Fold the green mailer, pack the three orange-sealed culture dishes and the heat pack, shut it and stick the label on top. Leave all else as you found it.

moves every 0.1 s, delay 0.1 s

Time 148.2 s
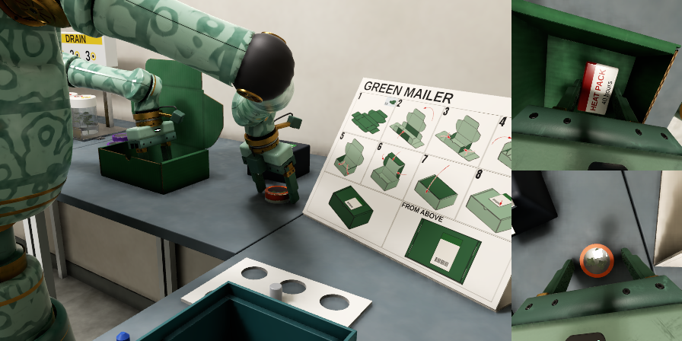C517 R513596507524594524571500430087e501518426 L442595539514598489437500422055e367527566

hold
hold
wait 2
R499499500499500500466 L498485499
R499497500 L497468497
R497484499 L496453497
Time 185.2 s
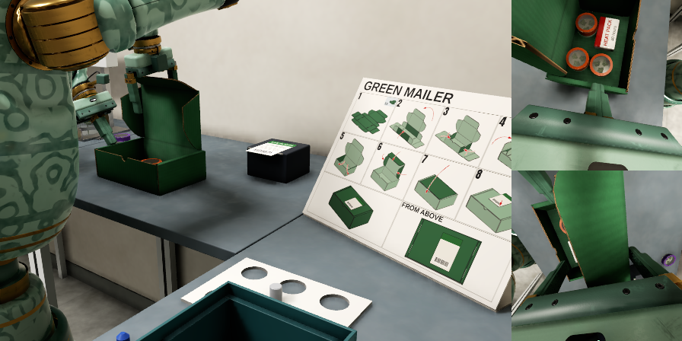C517 R440554552507599509562489577110e484487495 L409579561550583475438514423000e310539577

R476504473488500510500
R478508474488500509500
R483511480490500508500
R487513485491499508490
R494509493
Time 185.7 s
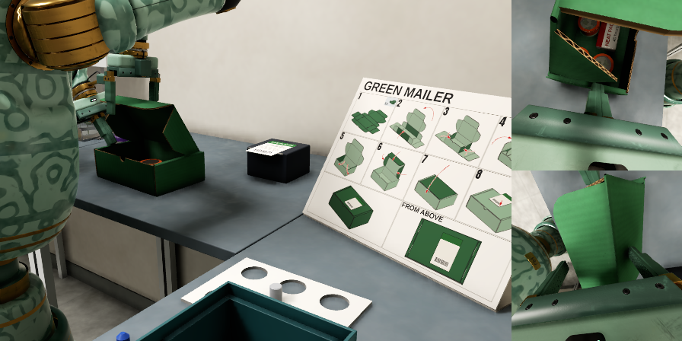C517 R428556539491599489563514577110e484489496 L409579561550583475438514423000e310539577

R499504499497500502500
R500501500
hold
R500501500500500500500
hold
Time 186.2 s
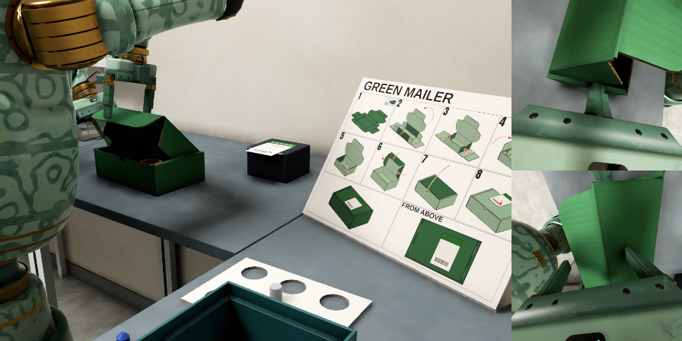C517 R427558537487598484562521576100e484492496 L409579561550583475438514423000e310539577

hold
R502503504502502498478
R504505507506503495500
R503510506509502493500
R502515504511501491500
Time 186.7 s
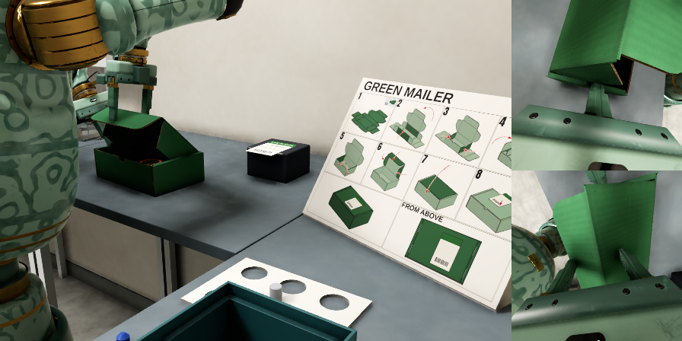C517 R427560538490599489564515575078e484491496 L409579561550583475438514423000e310539577

R503519505511500490500
R505520507510500491500
R506520508509500493500
R506520507508500493500
R504518504509500492500
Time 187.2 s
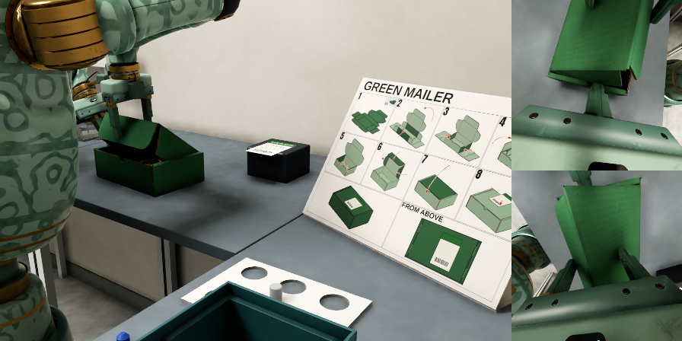C517 R429569541506600507565491575079e482492498 L409579561550583475438514423000e310539577

R501515501510500491497
R499511499509500492509
R499508499507500494500
R499505500503500497500
R500502500
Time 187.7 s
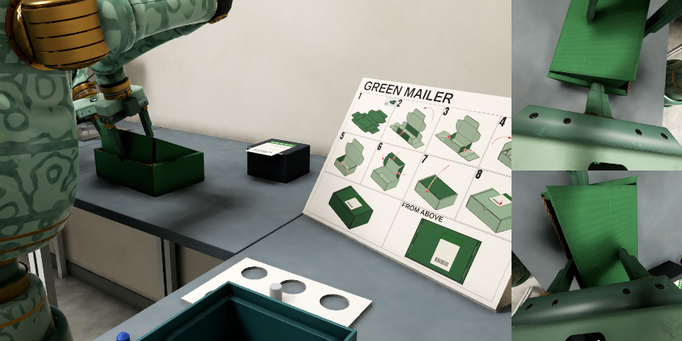C517 R430576541520595523563469572079e478493501 L409579561550583475438514423000e310539577

hold
hold
R499500499497500503500
R498500498494500505507
R497500496491499508500
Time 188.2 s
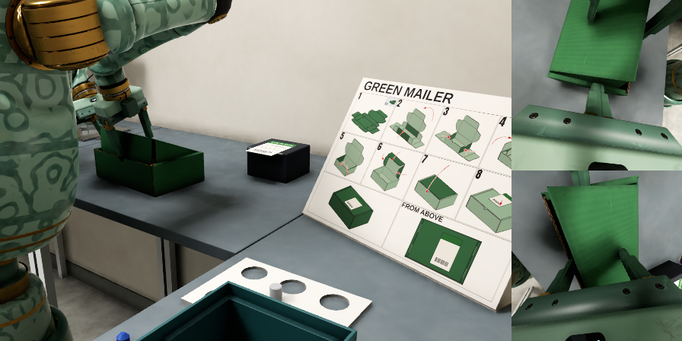C517 R429576541519596522563471572080e478493501 L409579561550583475438514423000e310539577

R495500495490499509508
R493502493491500507500
R493505492493500505514
R493508492495500504500
R494510494496500504500
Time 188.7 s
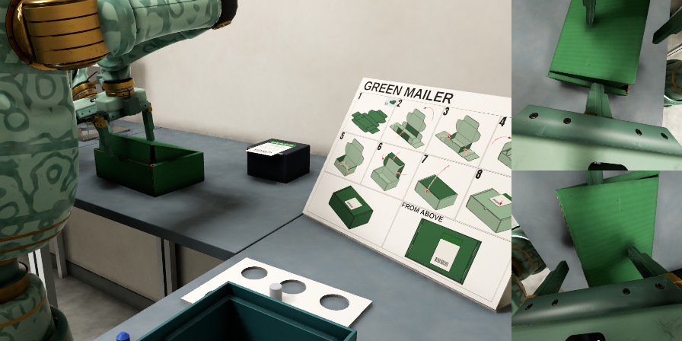C517 R427576538508599509565488575110e481495500 L409579561550583475438514423000e310539577

R495512495496500503500
R497511497497500503500
R498507498498500502500
hold
hold
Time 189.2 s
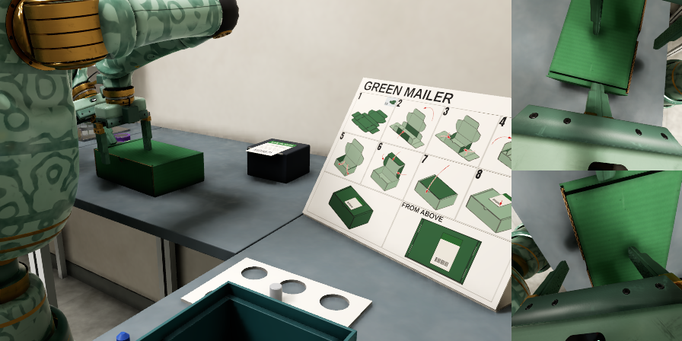C517 R425581536504600505565494576110e481500500 L409579561550583475438514423000e310539577

hold
R500502501
R500504501
hold
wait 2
R500491500 L499498501
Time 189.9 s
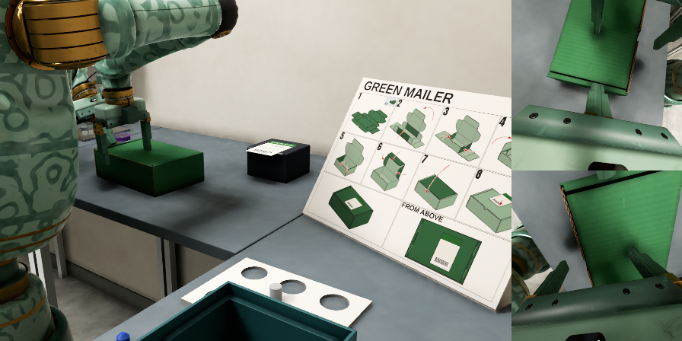C517 R425581536505600505565493575109e481500500 L409579561550583475438514423000e310539577

R502479500500500500500 L499486504503500504500
R510469501504501497500 L501473513509500507500
R517467499508503493500 L501467522514500510500
R520471498509503492500 L502470524515500511500
R517478499508502493500 L501477521513500509500
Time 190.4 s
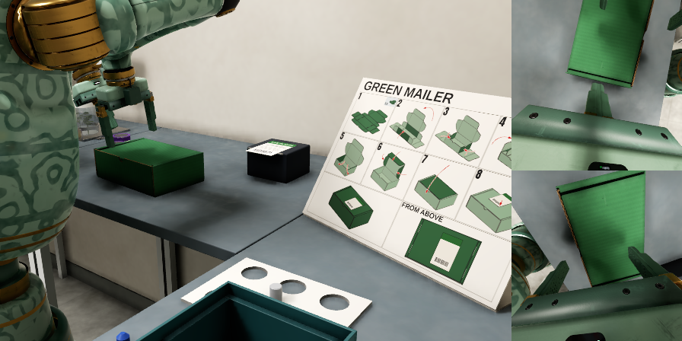C517 R430568536511599513566483573110e482490497 L409568568540591488436518425000e315532582

R510488500504501496500 L500487513508500506500
R503496500501501498500
R500500500
hold
hold
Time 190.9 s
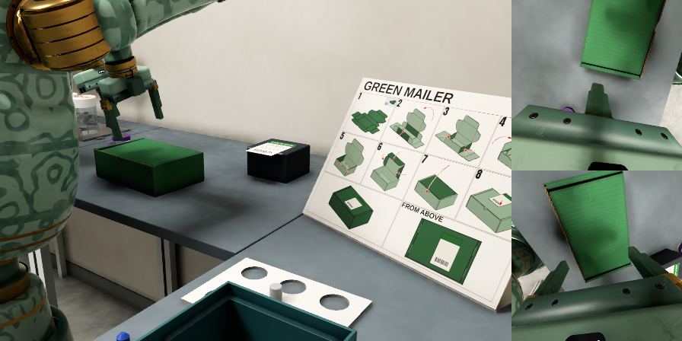C517 R434564536517597518567476570110e483483494 L410564573533594496435520427000e321526585

hold
hold
L500501499
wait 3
B497498500
B488494500
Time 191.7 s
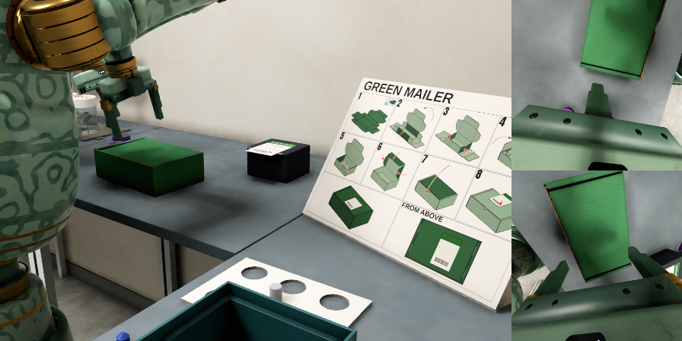C517 R434564536517597517567476571110e483483494 L410564573533594496435520427000e321526585

B475488501
B463481501
B455477501
B451475501
B452476501
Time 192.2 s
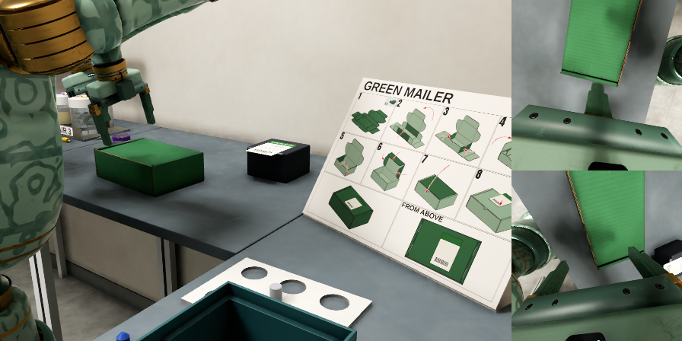C517 R431564520517597517567476571110e480483478 L407564556533594496435520427000e318526569

B457478501
B466483501
B477489500
hold
L500501503
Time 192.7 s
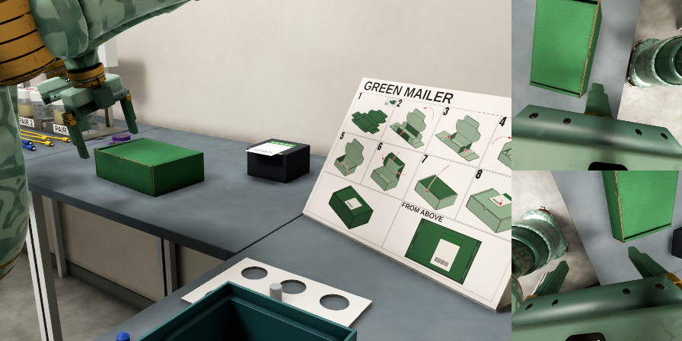C517 R427564497517597518566476571110e476483456 L402564533533594497435521427000e314526546

hold
hold
hold
hold
hold
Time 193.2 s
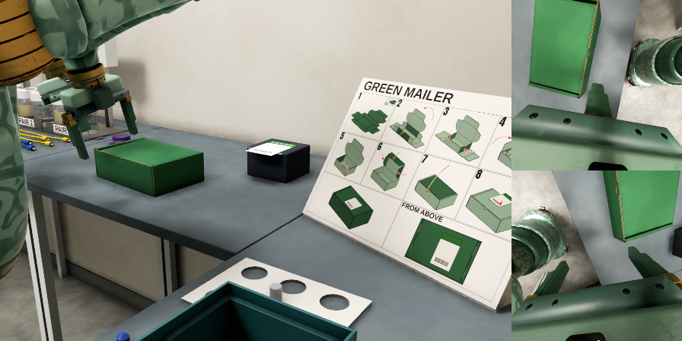C517 R427564497517597518566476571110e476483456 L402564533533594497435520427000e314526546

hold
hold
hold
R514500505503499499460 L502499505
R529500512506498498460 L504500512
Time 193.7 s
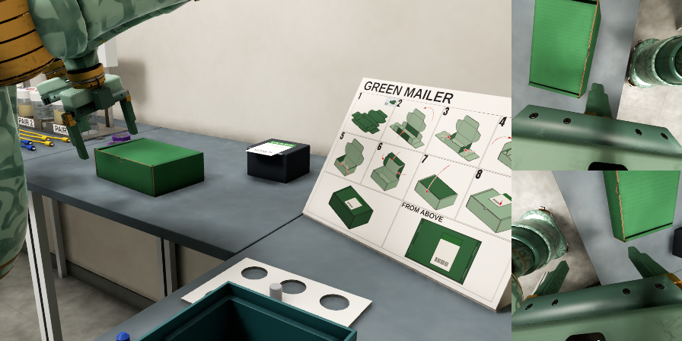C517 R427564497517597518566476571110e476483456 L402564534533594496435520427000e314526546

R543501517509497497460 L507500519501500500500
R551501520511496495465 L508499523
R555501521511496495500 L508499525502500500500
R555501522511496495500 L508499527
R555501522512496495500 L509499527502500500500
